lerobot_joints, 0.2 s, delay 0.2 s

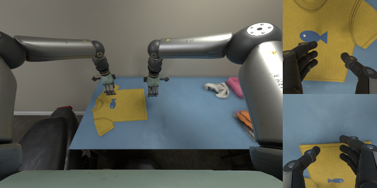R joints 110 14 -115 86 -70 18 -23, 583 -69 114, 4 0 -100, -100 -7 -4, 43, tips 0 -31 145, 23 29 147, 0 29 147, -23 29 147. L joints 112 28 -127 82 -64 25 -34, 614 216 96, -1 -7 -100, 100 4 -2, 51, tips 0 34 145, 23 -35 146, 0 -35 147, -23 -35 146. Torso joints 657. Base. Head 0 49. Camera 134 1 601, 66 0 -75, 0 -100 0
{"right_j1.pos": 109.6, "right_j2.pos": 14.4, "right_j3.pos": -114.8, "right_j4.pos": 86.1, "right_j5.pos": -70.4, "right_j6.pos": 17.8, "right_j7.pos": -22.6, "right_grip.pos": 34, "right_thumb_x.pos": 0.0, "right_thumb_y.pos": -30.9, "right_thumb_z.pos": 145.3, "right_index_x.pos": 23.0, "right_index_y.pos": 29.2, "right_index_z.pos": 146.8, "right_middle_x.pos": 0.0, "right_middle_y.pos": 29.3, "right_middle_z.pos": 146.9, "right_ring_x.pos": -23.0, "right_ring_y.pos": 29.2, "right_ring_z.pos": 146.8, "left_j1.pos": 111.9, "left_j2.pos": 28.0, "left_j3.pos": -126.7, "left_j4.pos": 81.9, "left_j5.pos": -63.8, "left_j6.pos": 25.3, "left_j7.pos": -34.0, "left_grip.pos": 40, "left_thumb_x.pos": 0.0, "left_thumb_y.pos": 33.7, "left_thumb_z.pos": 144.5, "left_index_x.pos": 23.0, "left_index_y.pos": -35.1, "left_index_z.pos": 146.4, "left_middle_x.pos": 0.0, "left_middle_y.pos": -34.9, "left_middle_z.pos": 146.6, "left_ring_x.pos": -23.0, "left_ring_y.pos": -35.1, "left_ring_z.pos": 146.3, "t1.pos": 657.2, "forward.pos": 0.0, "left.pos": 0.0, "turn_left.pos": 0.0, "pan.pos": 0.1, "tilt.pos": 48.7}

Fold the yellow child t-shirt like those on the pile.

{"right_j1.pos": 106.2, "right_j2.pos": 1.9, "right_j3.pos": -117.9, "right_j4.pos": 65.7, "right_j5.pos": -70.8, "right_j6.pos": 25.1, "right_j7.pos": -29.5, "right_grip.pos": 33, "right_thumb_x.pos": 0.0, "right_thumb_y.pos": -29.9, "right_thumb_z.pos": 145.3, "right_index_x.pos": 23.0, "right_index_y.pos": 28.2, "right_index_z.pos": 146.8, "right_middle_x.pos": 0.0, "right_middle_y.pos": 29.1, "right_middle_z.pos": 146.9, "right_ring_x.pos": -23.0, "right_ring_y.pos": 28.2, "right_ring_z.pos": 146.8, "left_j1.pos": 111.3, "left_j2.pos": 32.3, "left_j3.pos": -127.1, "left_j4.pos": 78.5, "left_j5.pos": -67.6, "left_j6.pos": 24.2, "left_j7.pos": -41.9, "left_grip.pos": 33, "left_thumb_x.pos": 0.0, "left_thumb_y.pos": 31.3, "left_thumb_z.pos": 144.5, "left_index_x.pos": 23.0, "left_index_y.pos": -31.3, "left_index_z.pos": 146.3, "left_middle_x.pos": 0.0, "left_middle_y.pos": -29.5, "left_middle_z.pos": 146.5, "left_ring_x.pos": -23.0, "left_ring_y.pos": -30.8, "left_ring_z.pos": 146.2, "t1.pos": 658.0, "forward.pos": 0.0, "left.pos": 0.0, "turn_left.pos": 0.0, "pan.pos": 0.3, "tilt.pos": 48.7}
